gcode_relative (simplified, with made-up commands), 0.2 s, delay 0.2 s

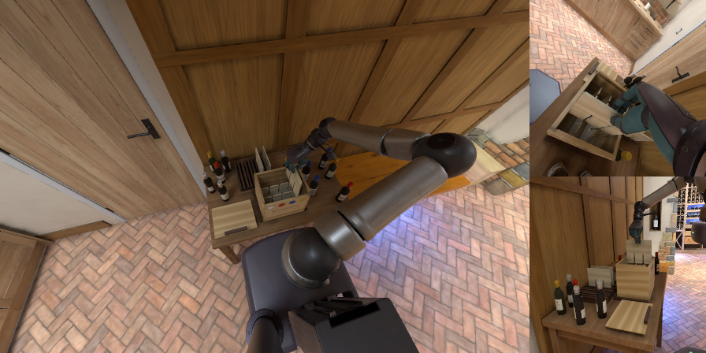R 441 -124 316, 1 0 -100, 0 100 0, 2, tips 15 37 124, 24 54 125, 6 54 125, -10 42 56, -22 42 51. Base. Camera 10 133 991, 53 -14 -84, -26 -97 0

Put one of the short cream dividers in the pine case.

G91 G1 X0.4 Y-0.3 Z-25.9 A0.0 B0.0 C0.0 S0.2
